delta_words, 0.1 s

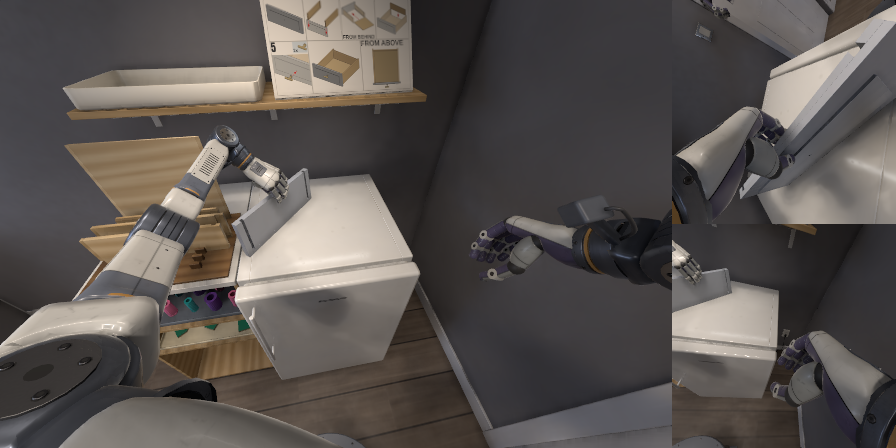R 257 324 246, -37 93 6, 15 0 99, 29, tips 15 25 124, 21 68 125, 4 69 125, -12 69 122, -28 72 109. L -200 459 626, 20 93 31, -86 1 52, 13, tips 14 -32 124, 23 -60 126, 4 -60 125, -13 -59 121, -27 -56 109. Base. Head 22 43. Camera 576, 0 68 73, 100 0 0

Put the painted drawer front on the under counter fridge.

R near 1 close 1t500500500i500500501m500500500r500500500l500500500 L near 1 open 2t500502500i500498500m500498500r500498500l500498500 B500500500
